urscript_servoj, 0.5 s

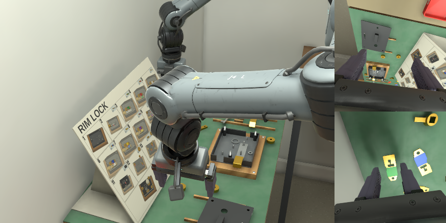R joints 76 25 -120 54 -53 9 32, 569 -293 44, 0 0 -100, -100 -5 0, 42. L joints 83 90 -105 119 -60 9 27, 321 378 207, 1 -38 -93, 100 1 1, 94. Torso joints 594. Base. Camera 124 1078 826, 27 -81 -52, -95 -31 -2
servoj([1.3223, 0.4448, -2.0887, 0.9473, -0.9236, 0.1546, 0.5601]) # right
rq_move(141) # right
servoj([1.4485, 1.5731, -1.8344, 2.0766, -1.0424, 0.1587, 0.4723]) # left
rq_move(0) # left
set_torso([0.594])
set_base([0.000, 0.000, 0.0000])

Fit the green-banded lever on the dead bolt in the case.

servoj([1.2477, 0.3814, -2.1016, 0.8113, -0.8791, 0.1878, 0.5266]) # right
rq_move(143) # right
set_base([0.000, 0.000, -0.0001])
